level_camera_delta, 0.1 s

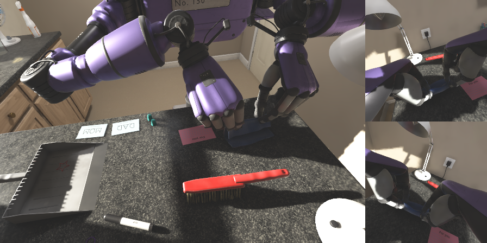R 142 446 430, 33 94 10, 27 1 -96, 0, tips 27 68 217, 29 95 218, 12 78 110, -17 75 98, -39 73 89. L 248 446 458, -34 94 -7, -26 -2 97, 0, tips 26 -68 216, 29 -96 218, 12 -79 109, -18 -76 98, -39 -73 89. Camera 1423, -5 70 71, 100 7 0

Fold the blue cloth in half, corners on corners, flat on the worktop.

R505485483502500500500t501515495i502486495m500500500r500500500l501500500 L504486483502500501500t501487496i501511496m500500500r500500499l501500500
